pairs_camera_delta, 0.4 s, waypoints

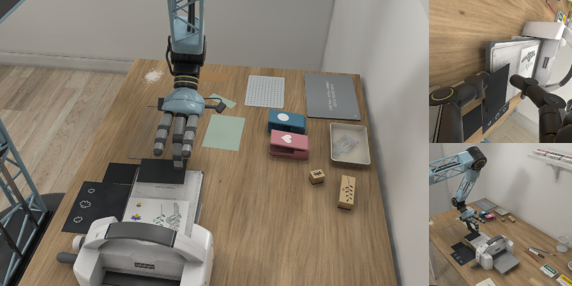R -83 43 982, -6 99 -9, -6 -9 -99, 30, tips 0 -28 176, 30 124 157, 0 26 178, -30 124 157. Camera 1557, -1 -71 -70

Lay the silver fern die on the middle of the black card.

position x=+1 y=-2 z=+2 rotation rx=+0.0 ry=+0.0 rz=+0.0 grip=-11 thumb thumb_x=+0 thumb_y=+7 thumb_z=+0 index index_x=+0 index_y=-1 index_z=+1 middle middle_x=+0 middle_y=-5 middle_z=+0 ring ring_x=+0 ring_y=+0 ring_z=+0
